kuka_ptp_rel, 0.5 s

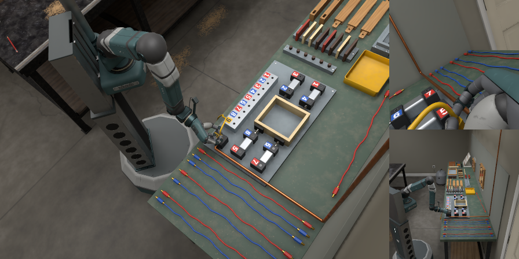R joints 54 56 130 -76 73, 397 -399 903, 87 -22 -44, -24 -97 1, 0, tips 19 36 104, 20 54 106, 6 45 63. Torso joints 694. Base. Camera 338 -1013 2100, -4 50 -87, 96 -22 -16

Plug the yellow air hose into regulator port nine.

PTP_REL {A1 3.28, A2 -9.13, A3 7.62, A4 3.66, A5 -3.67}
GRIP(16.8)
SET_thumb({thumb_x -2.0, thumb_y -25.2, thumb_z 10.0})
SET_index({index_x -5.1, index_y 30.4, index_z 9.8})
SET_middle({middle_x 0.0, middle_y -1.4, middle_z 11.3})
